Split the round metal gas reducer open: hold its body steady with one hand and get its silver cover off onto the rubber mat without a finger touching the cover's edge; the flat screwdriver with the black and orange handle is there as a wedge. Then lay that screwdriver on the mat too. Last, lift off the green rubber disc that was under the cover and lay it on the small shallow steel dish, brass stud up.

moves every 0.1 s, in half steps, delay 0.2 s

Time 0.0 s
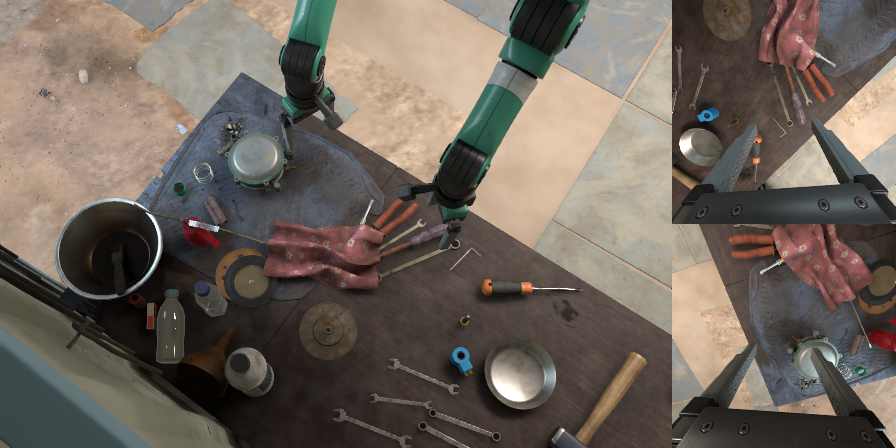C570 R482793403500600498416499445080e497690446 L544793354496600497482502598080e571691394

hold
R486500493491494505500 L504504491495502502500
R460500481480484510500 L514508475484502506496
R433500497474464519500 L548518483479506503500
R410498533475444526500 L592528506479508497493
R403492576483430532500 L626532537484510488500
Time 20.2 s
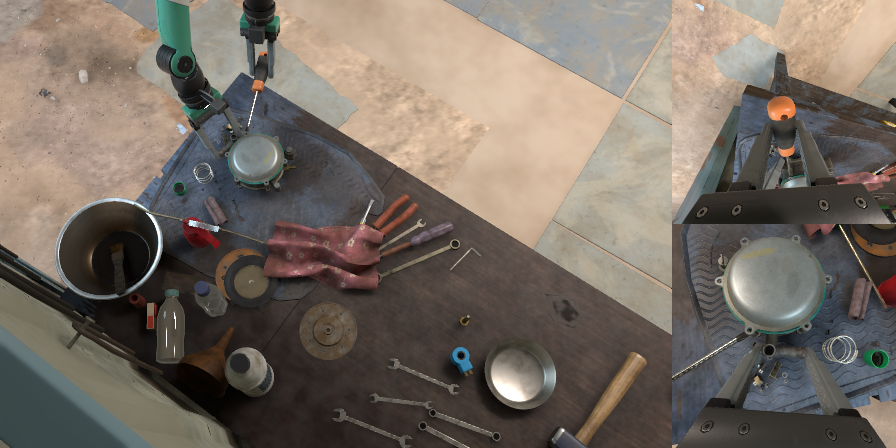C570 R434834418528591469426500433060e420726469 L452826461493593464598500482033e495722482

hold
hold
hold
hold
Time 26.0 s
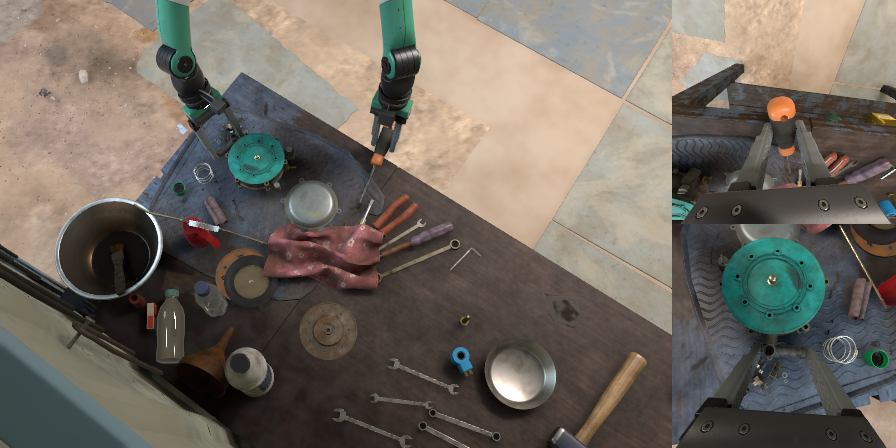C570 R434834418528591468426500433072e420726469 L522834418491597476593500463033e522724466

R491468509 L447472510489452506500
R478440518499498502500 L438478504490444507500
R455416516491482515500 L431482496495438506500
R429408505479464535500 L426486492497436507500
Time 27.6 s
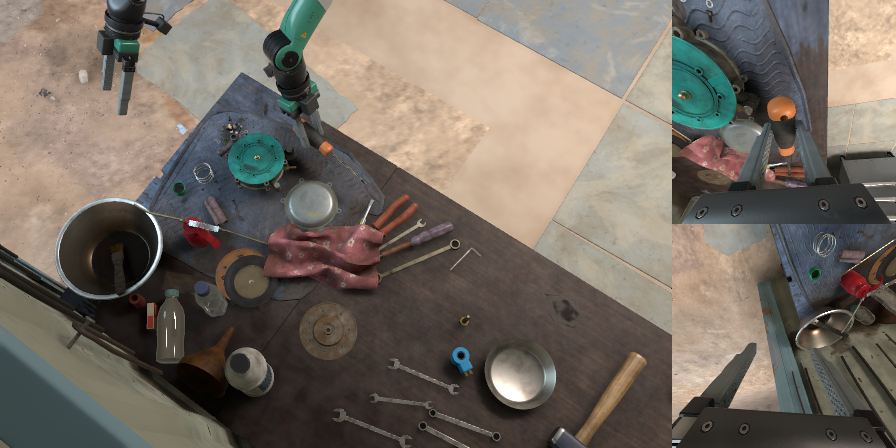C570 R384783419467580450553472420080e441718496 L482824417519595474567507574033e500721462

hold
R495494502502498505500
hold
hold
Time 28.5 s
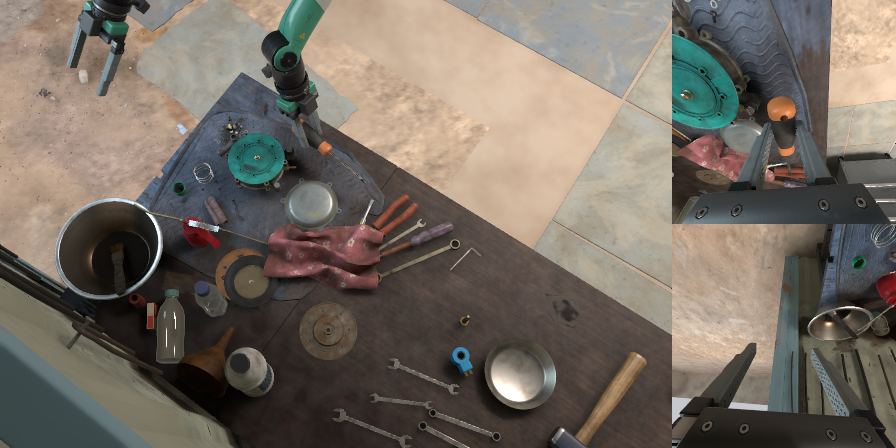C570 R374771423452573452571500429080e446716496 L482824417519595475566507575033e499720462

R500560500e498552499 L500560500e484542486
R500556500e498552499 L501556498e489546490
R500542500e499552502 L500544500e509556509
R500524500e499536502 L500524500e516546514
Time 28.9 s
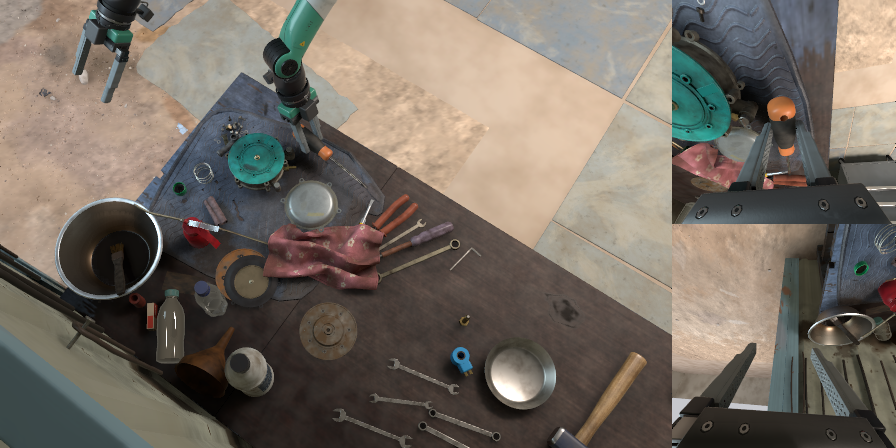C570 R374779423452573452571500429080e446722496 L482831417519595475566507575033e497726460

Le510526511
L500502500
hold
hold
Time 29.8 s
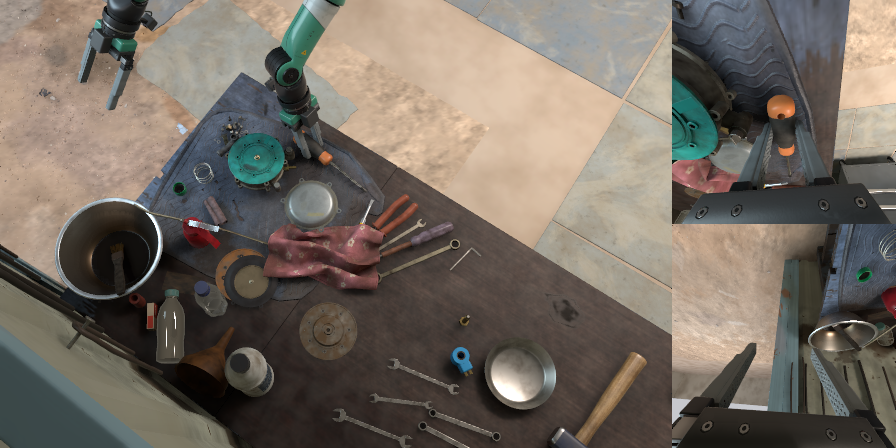C570 R374784423452573452571500429080e446728496 L482837417519595475566507575031e499733461

L500498500499500502500
L500484500491504509500
L500468500485508517500
L504454502481510522500
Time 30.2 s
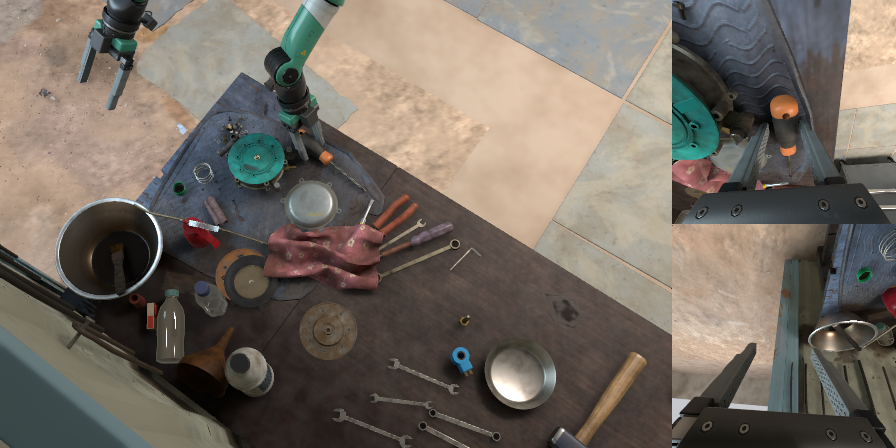C570 R374784423452573452571500429080e446728496 L482837417519595475566507575044e499733461

L502442501477510525500
L498426499477512527500
L490420498476522522496
L470432488482546509500
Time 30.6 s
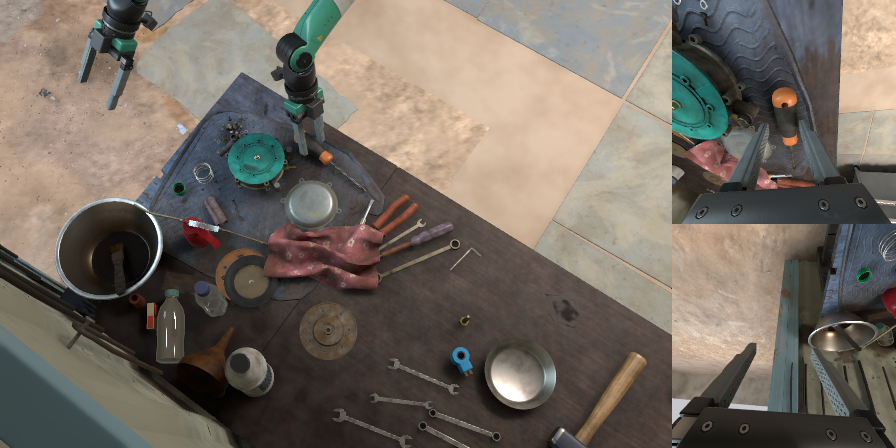C570 R374784423452573452571500429080e446728496 L482830417507593465568521570044e512738474

L446454479486572491491
R498500499 L425478472492592474500
L412492470496604467496
L408498470495610463500
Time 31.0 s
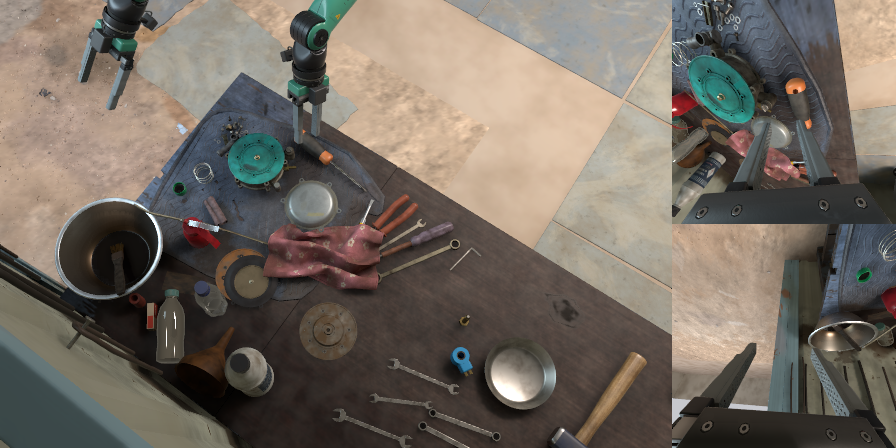C570 R374784423452573452571500429080e446728496 L478819415491589456579533551035e520738483

L405496471493612464495
L405492476492612465500
L417498479494598471500
L440514481499566478500
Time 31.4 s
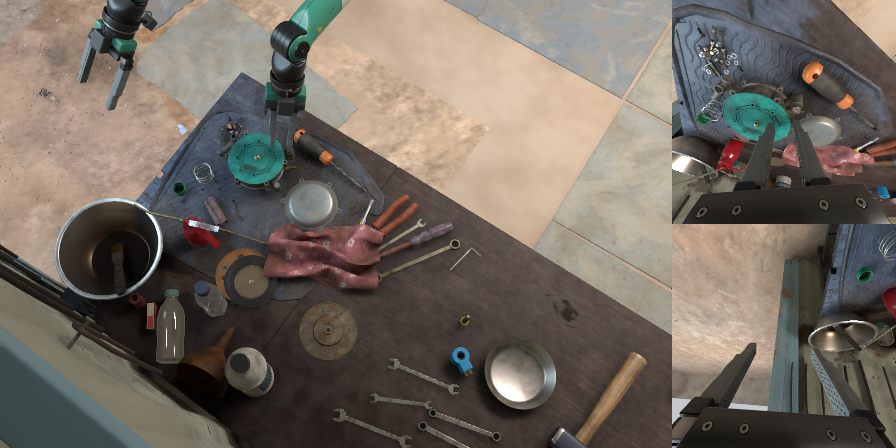C570 R374784423452573452571500429080e446728496 L463818410484591461599515493026e512738474

L467526485503534484500
L485528489504512491500
L494520493504504497497
hold
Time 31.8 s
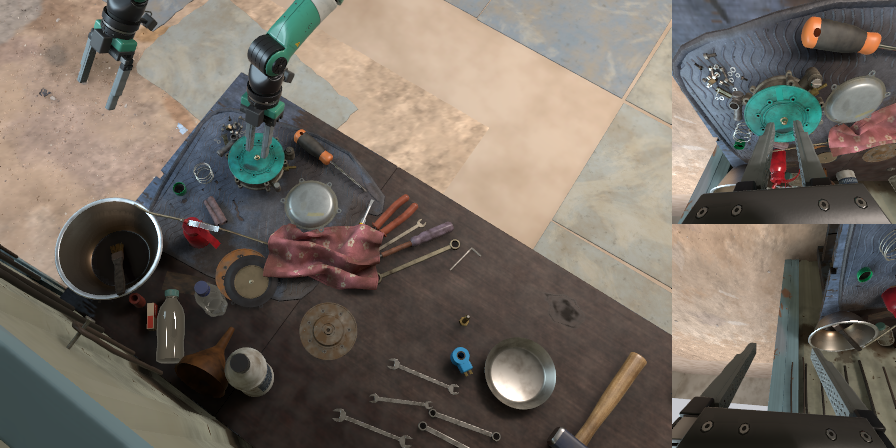C570 R374784423452573452571500429080e446728496 L451819407481593467587501451026e502734465

L501504498500500500500
hold
hold
hold
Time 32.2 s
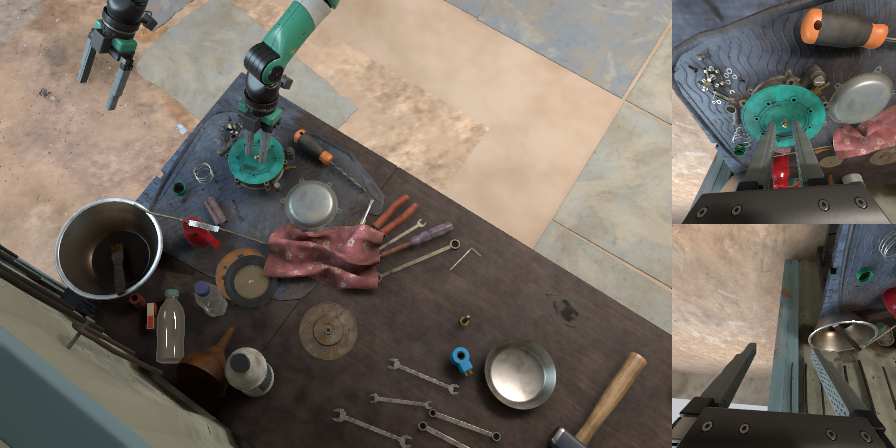C570 R374784423452573452571500429080e446728496 L451822406482593469586500450023e499733462

hold
hold
L500500500500498500477
hold
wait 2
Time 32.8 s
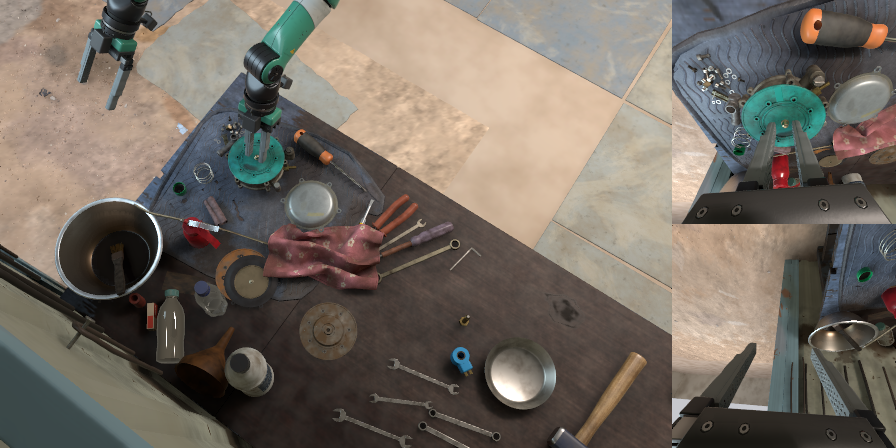C570 R374784423452573452571500429080e446729496 L451822406482593469587500450022e499733462

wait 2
L500496500
L500490500
L500476500498502504500
L501456498491502509500
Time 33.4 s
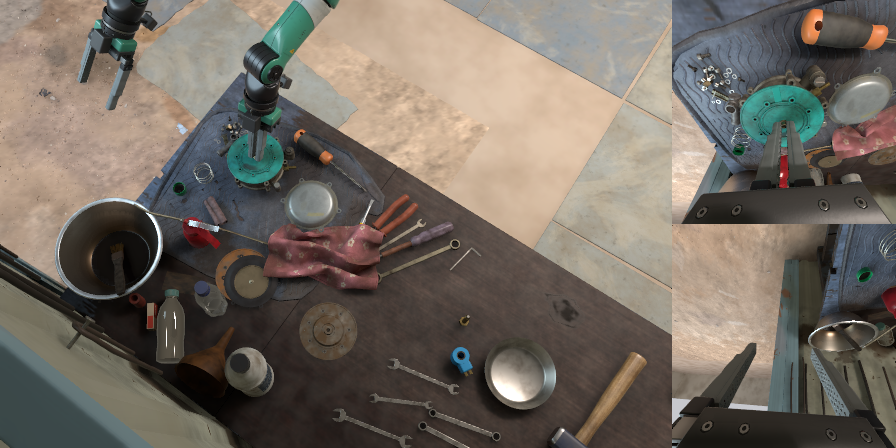C570 R374784423452573452571500429080e446729496 L451822406482593469587500450007e499733462

L513444491487498514500
L540448475484488515500
L571462456488478512500
L599480445490468507500
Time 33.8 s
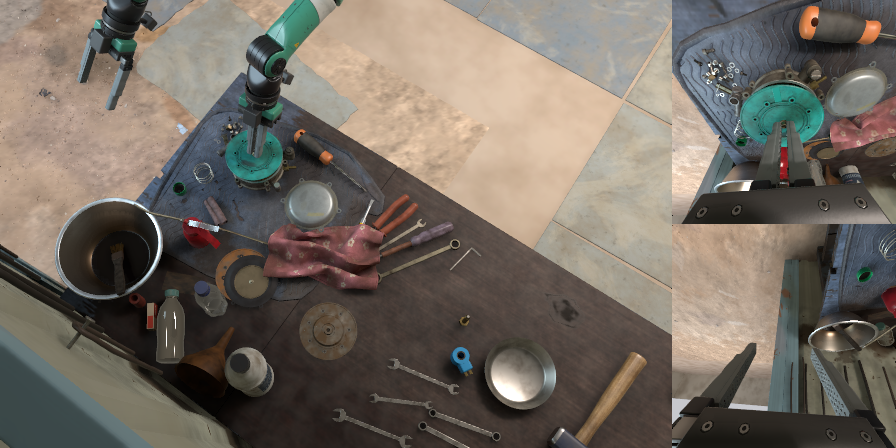C570 R374784423452573452571500429080e446729496 L451816405479591466587501450007e504735466

L613490442495464502500
L620498446498462499500
L624500452498460499500
L628500458498460499500
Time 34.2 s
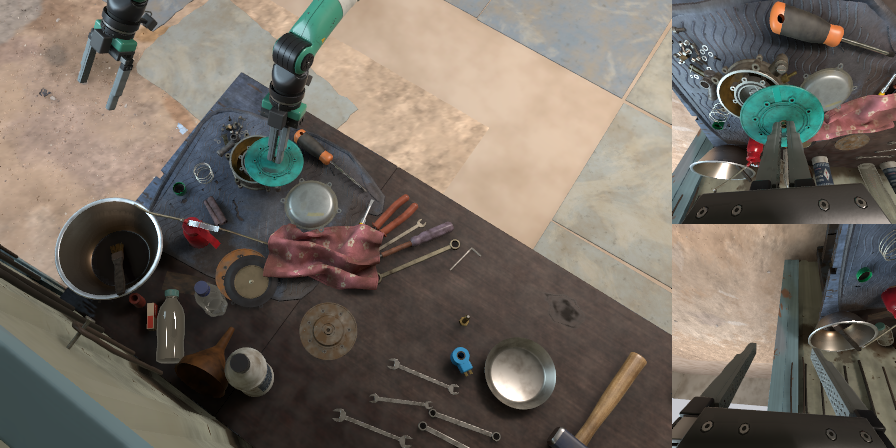C570 R374784423452573452571500430080e446729496 L465811397479588457593504463007e511737471

L631500466498460499500
L634500474498460499500
L635498481498458499500
L635498490498458499500
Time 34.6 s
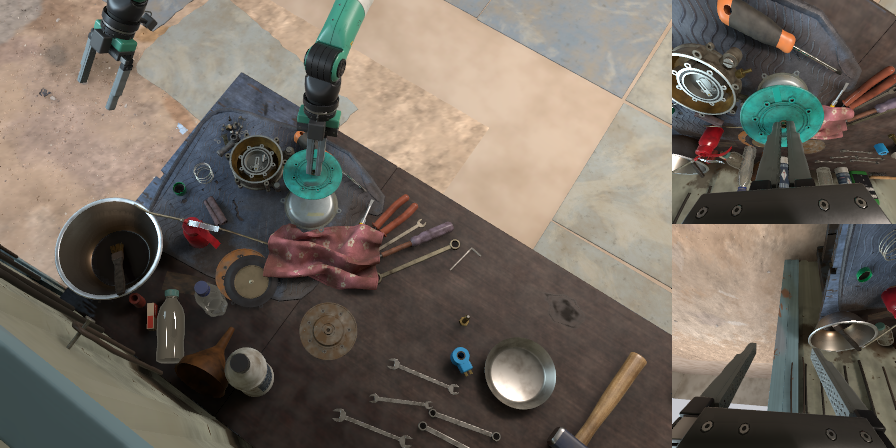C570 R374784423452573452571500430080e446729496 L486811390489588453599504485007e515738472

L636498497498458499500
L635498504499458497500
L620498508499462497500
L578498508499474497500
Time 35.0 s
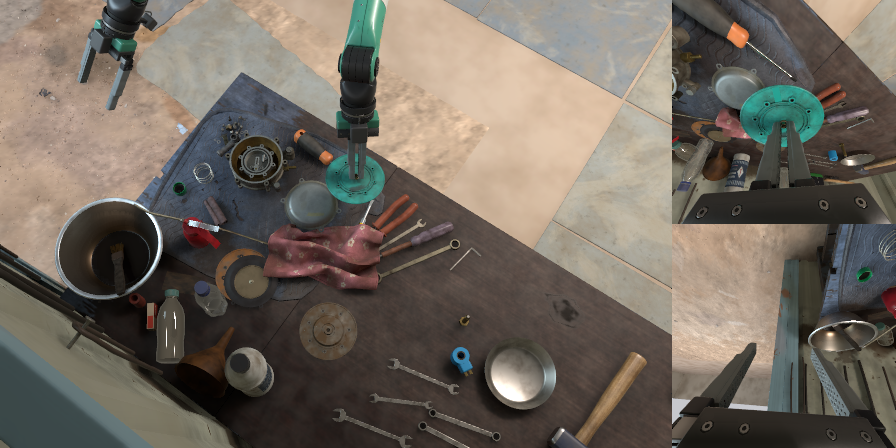C570 R374784423452573452571500430080e446729496 L509810388500587451600505508007e518738475

hold
L511500501
hold
hold
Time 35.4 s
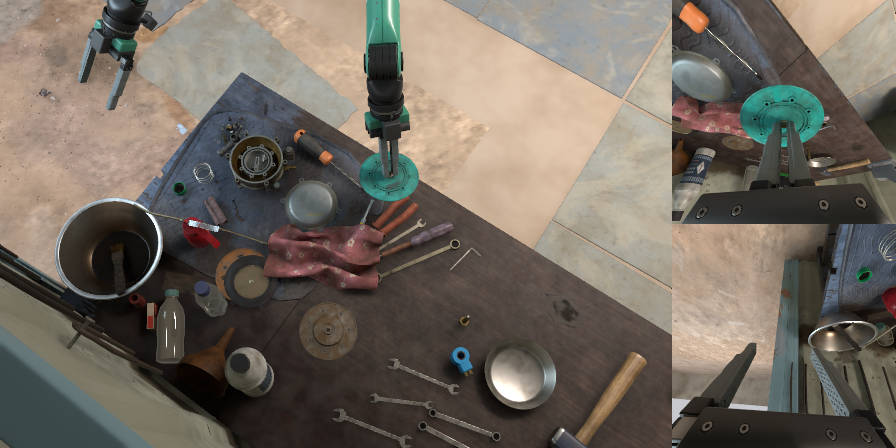C570 R374784423452573452571500429080e446729496 L523810389508587451597504524007e519738477

hold
B503503498
B510507495
L503498499 B518513490
B526519486
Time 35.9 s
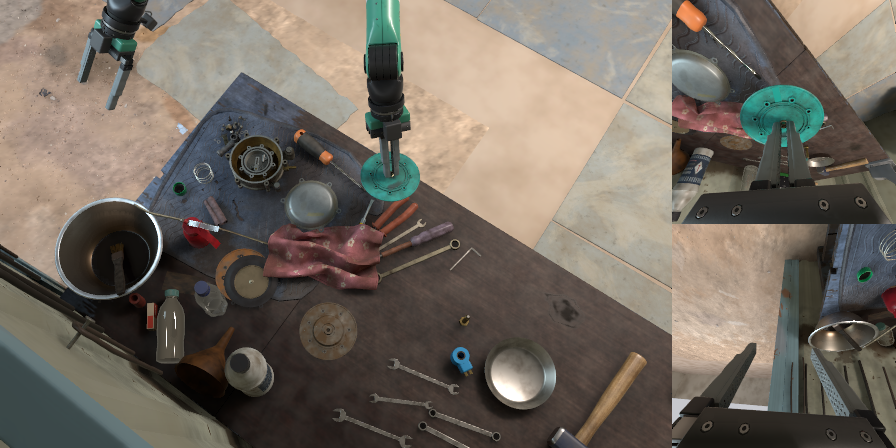C570 R374784424452573452571501429080e446728496 L524810389509587451597504525007e519738477

B533525482
B539529479
B545533476
B549536473
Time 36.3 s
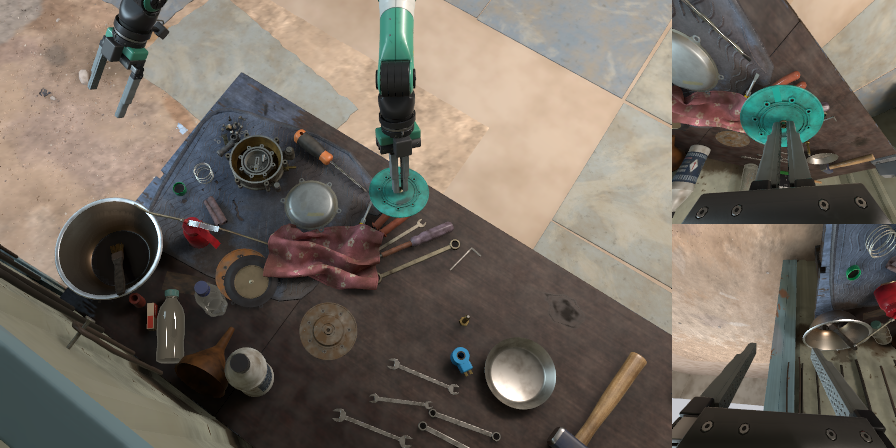C570 R381784418450573454568500427080e456728488 L529810378508587451598504522007e528738466

B553538471
B556540470
B557541469
B557541469
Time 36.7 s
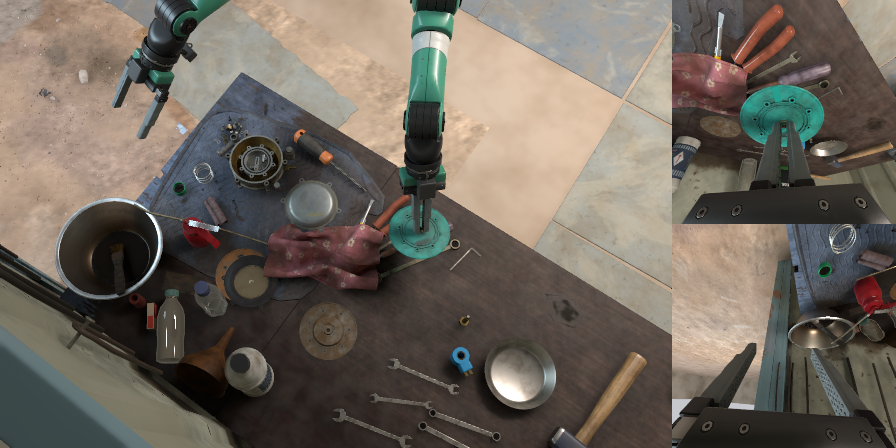C570 R394784406446573458562500422080e474728470 L539810355504587451599504514007e544738442

B556540470
B554539471
B550536473
B545533475
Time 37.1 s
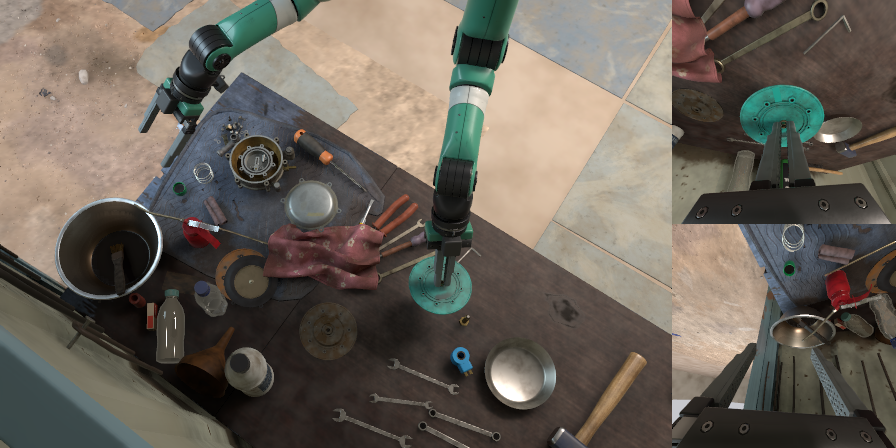C570 R408784391443573463555500416080e493728447 L547810326499587450600504505007e560738413

B540529478
B534524482
B526519486
B518514490
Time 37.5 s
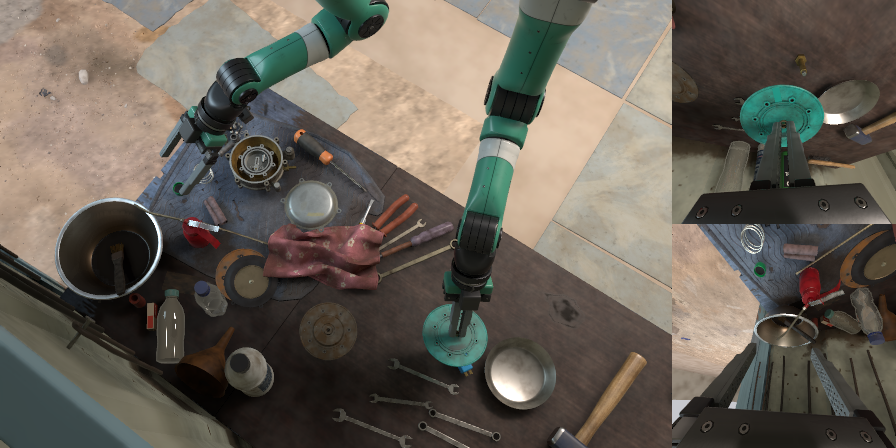C570 R418784377440573467548500412080e507728427 L553810303496587451600504497007e572738389

B510508494
hold
hold
hold
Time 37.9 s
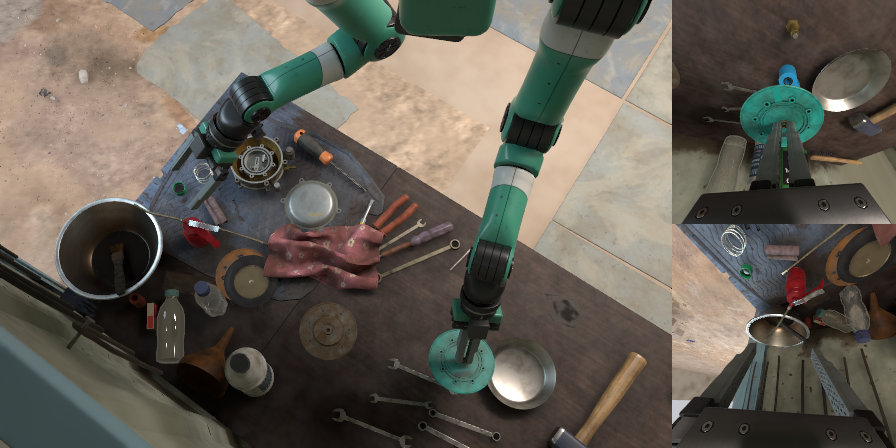C570 R423784371439573469545500411080e513728419 L554810292494587451600504494007e576738378

hold
hold
hold
L546506495502486501500
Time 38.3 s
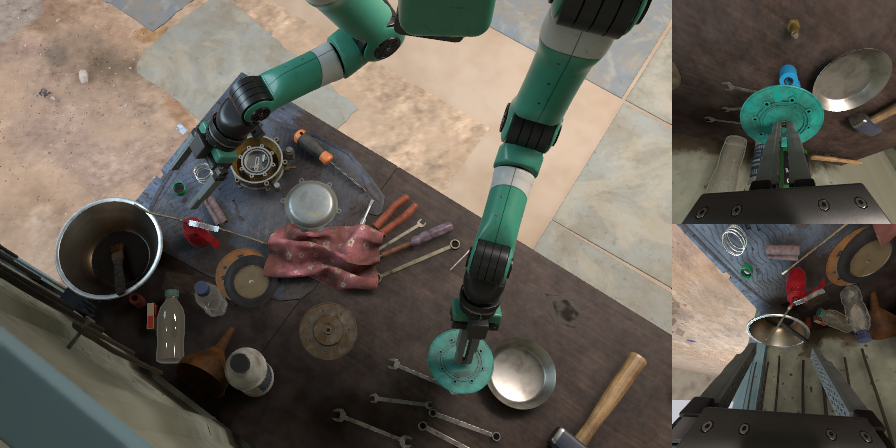C570 R422784372439573469545500411080e513729419 L554810292494587451600504494007e576738378

L594514489504472500500
L632520487506460501500
L640522484507456499500
L629532488512458497500
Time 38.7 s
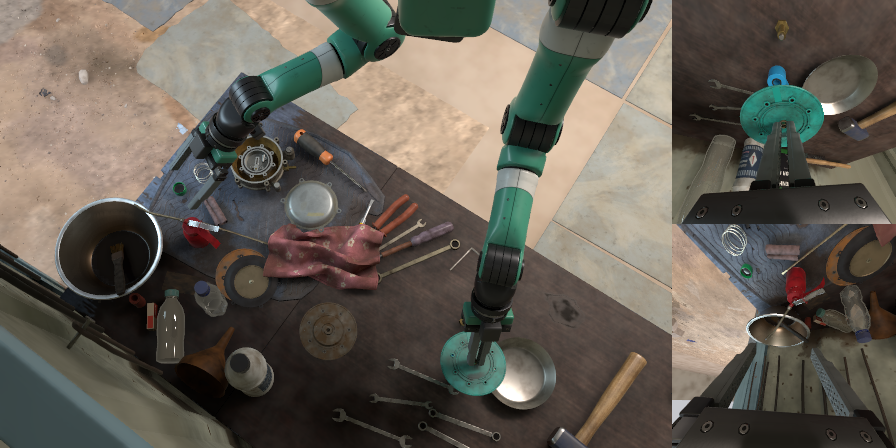C570 R422784372439573469545500411080e513729419 L563811291498588452600504503007e577738378

L609546489520464496500
L573564495520476496500
L539574496517486497500
L513568500
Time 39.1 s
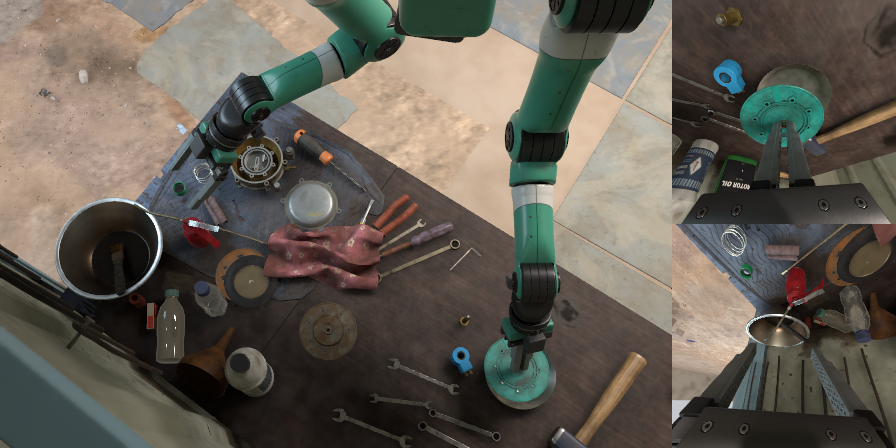C570 R422784372439573469545500411080e513729418 L583818289508591460597503526007e578738372

L502556501
L500540500502500501500
L499526502
L500514500
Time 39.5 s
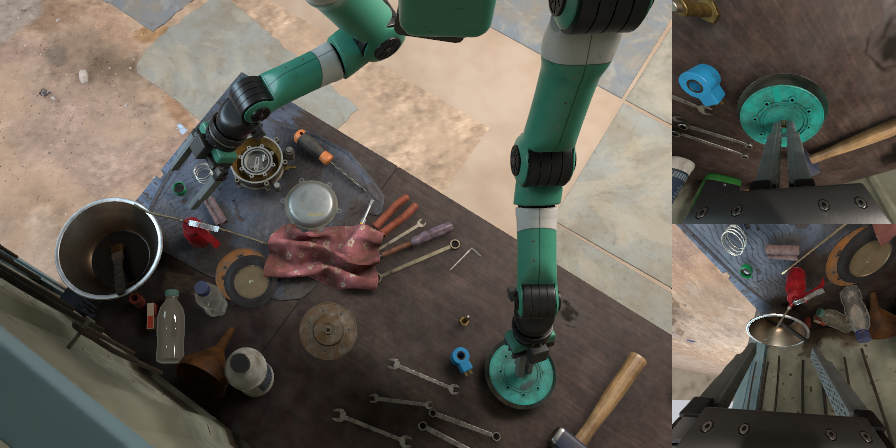C570 R422784372439573469545500411080e513728419 L586829289511593465596500530007e578735360

hold
hold
hold
hold
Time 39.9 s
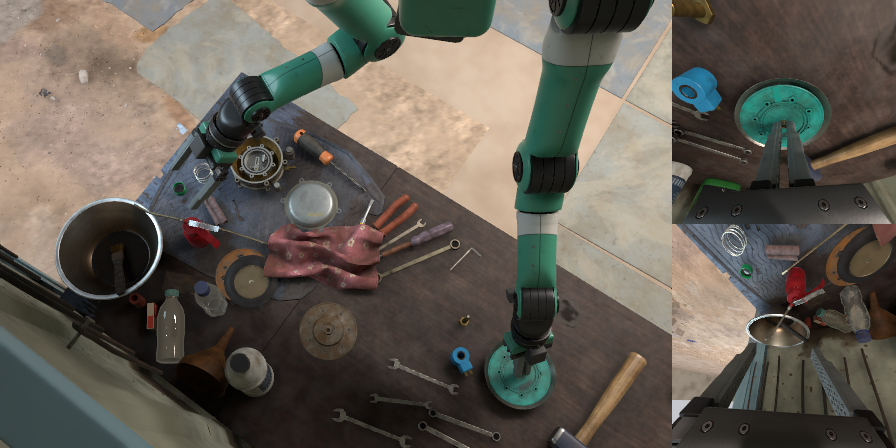C570 R422784372439573469545500411080e513728419 L586831289510593465596500530007e578734357

hold
hold
L499502502
hold
hold
hold
L499500502500500500523
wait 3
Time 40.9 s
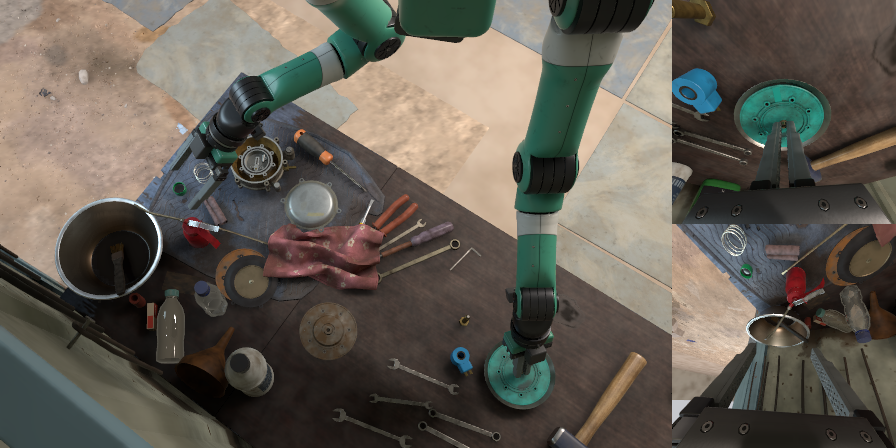C570 R422784372439573469545500411080e513729419 L586831289510593466596500530014e578734357

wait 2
L499490502
L498472510
L494450522496500498516
L491428538492500498500
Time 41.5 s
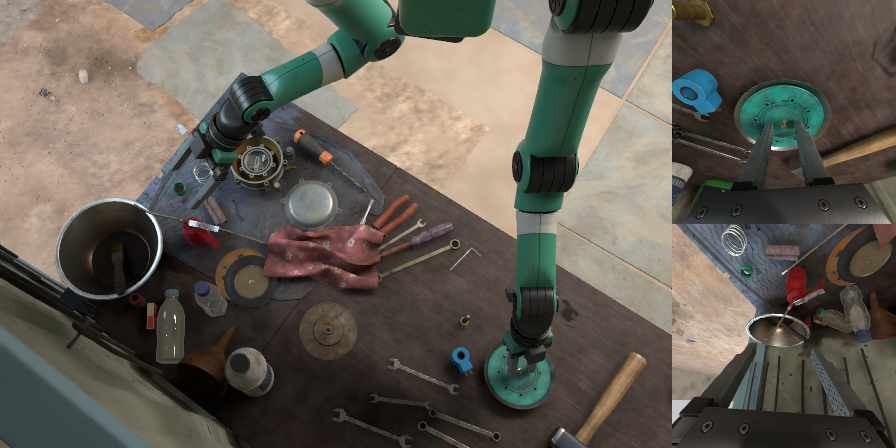C570 R422784372439573469545500411080e513729419 L586831289510593465596500530030e578734358

L489414548483500499533
L488404554476502500500
L489400557471502500530
L488400558469502501500
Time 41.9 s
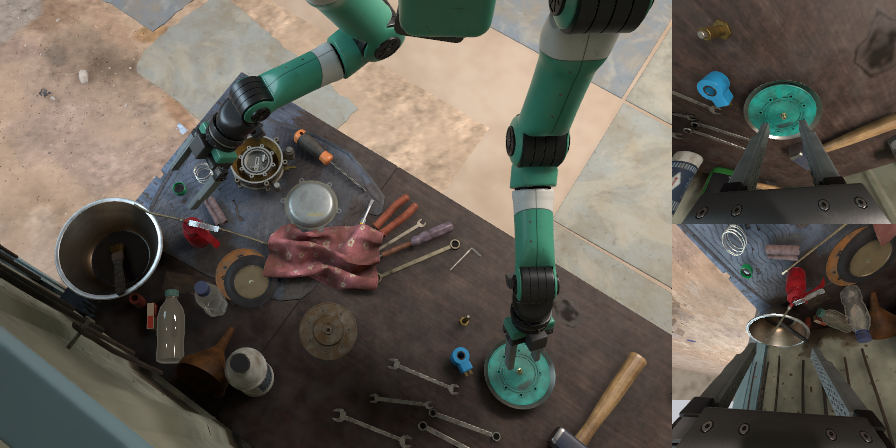C570 R422784372439573469545500411080e513729419 L585821294511592462596501530050e578738373

L491416549476502500500
L494448528485502500500
L498476510
hold
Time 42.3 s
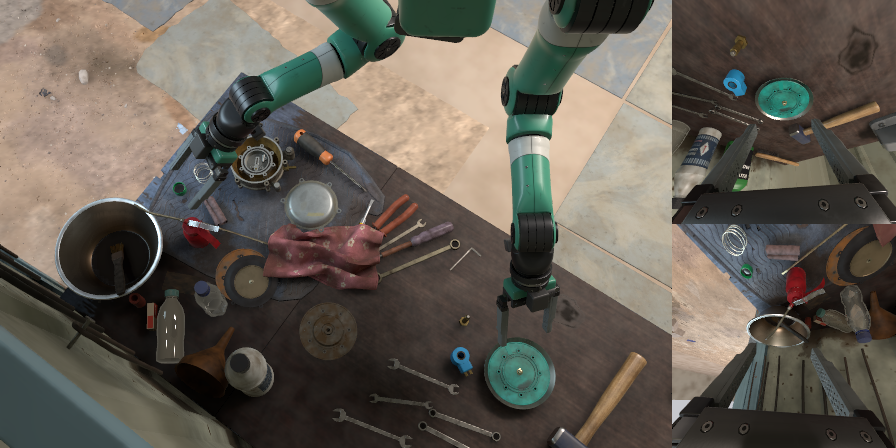C570 R422784372439573469545501411080e513729419 L583805304510585448596506528080e578737395

hold
hold
hold
hold
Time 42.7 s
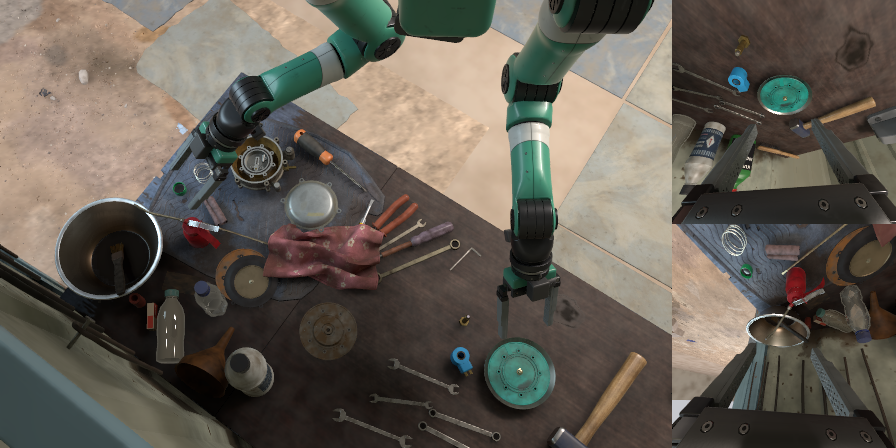C570 R422784372439573469545500411080e513729419 L583802305510583445596506527080e578737398

hold
hold
hold
hold
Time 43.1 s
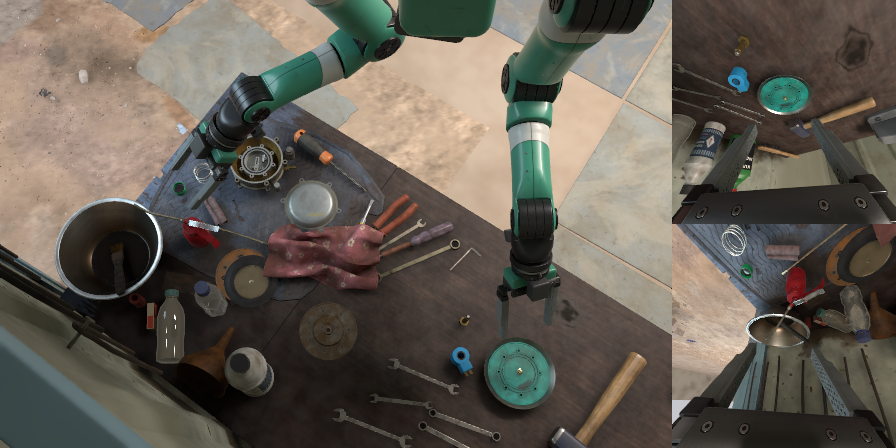C570 R422784372439573469545500411080e513728419 L583802305510583445596506527080e578737398

hold
hold
hold
hold
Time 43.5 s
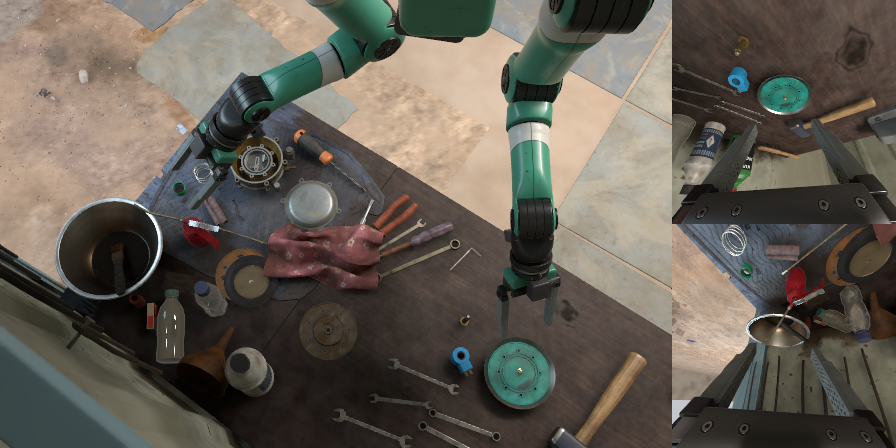C570 R422784372439573469545500411080e513728419 L583802305510583445596506527080e578737398

done
